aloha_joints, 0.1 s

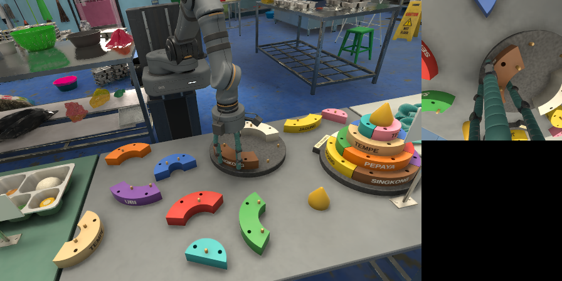R joints -33 17 41 118 -4 24 81, 509 183 47, 0 1 -100, -96 -28 0, 67. Torso joints 776. Base. Camera 1134 49 582, -81 9 -57, 18 98 -10
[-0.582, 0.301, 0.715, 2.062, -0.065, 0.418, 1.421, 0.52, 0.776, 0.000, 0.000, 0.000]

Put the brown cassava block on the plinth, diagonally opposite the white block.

[-0.581, 0.301, 0.718, 2.064, -0.056, 0.411, 1.413, 0.45, 0.776, 0.000, 0.000, 0.000]
